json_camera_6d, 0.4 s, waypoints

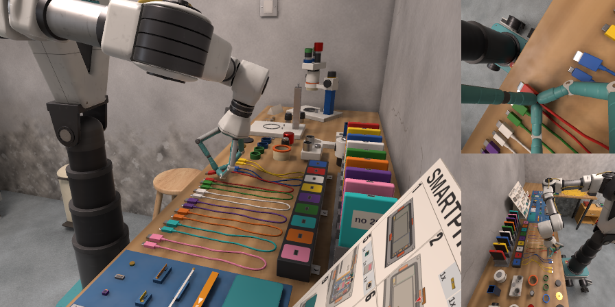R -41 69 959, -32 85 41, 91 39 -10, 3, tips 0 -9 165, 6 2 167, -8 2 166. Base. Camera 409, -1 -93 -36
{"arm": {"position": [-0.041, 0.069, 0.959], "rotation": [0.249, -0.346, 0.904, 0.914, 0.393, -0.101], "gripper": 0.003, "thumb": [0.000, -0.009, 0.165], "index": [0.006, 0.002, 0.167], "middle": [-0.008, 0.002, 0.166]}, "base": [0.000, 0.000, 0.000]}

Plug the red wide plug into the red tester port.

{"arm": {"position": [-0.042, 0.041, 0.948], "rotation": [0.250, -0.346, 0.904, 0.913, 0.394, -0.101], "gripper": 0.000, "thumb": [0.000, -0.008, 0.165], "index": [-0.001, 0.000, 0.164], "middle": [-0.001, 0.000, 0.165]}, "base": [0.000, 0.000, 0.000]}
